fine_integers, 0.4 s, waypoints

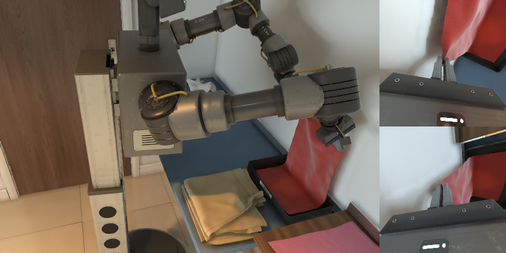R 677 -173 297, 56 9 -82, -81 -12 -57, 4. L 646 37 298, 57 8 -82, -81 -12 -57, 6. Base. Camera -16 -912 924, 18 81 -56, 98 -18 5
67670,-17254,29677,-19947,17189,-5323,412,64575,3682,29841,-19926,17146,-5469,564,0,0,0

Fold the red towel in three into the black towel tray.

68098,-17226,29316,-19941,17161,-5345,0,65031,3754,29351,-19920,17144,-5508,709,1,0,3
